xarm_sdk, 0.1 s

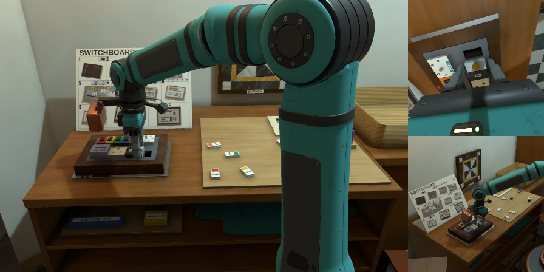R 453 443 840, 0 0 -100, -99 -14 0, 54. Camera -379 145 1318, 88 11 -46, 12 -99 -1
arm.set_servo_cartesian([452.7, 442.5, 839.7, -179.9, -0.2, -81.8])
arm.set_gripper_position(416)

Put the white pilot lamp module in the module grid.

arm.set_servo_cartesian([453.2, 426.5, 857.1, -180.0, -0.3, -82.8])
